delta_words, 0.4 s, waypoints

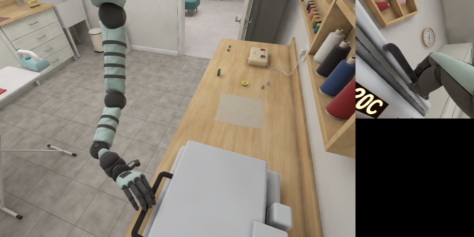R -109 592 207, 56 38 -74, 41 -90 -15, 10, tips 15 34 124, 21 55 126, 5 61 126, -12 61 122, -29 52 109. Base. Camera 1592, -3 72 69, 100 4 0

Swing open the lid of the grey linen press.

R left 1 down 1 tipaway 0 close 10t504536483i499481490m500488495r500495498l500501500 B500500500
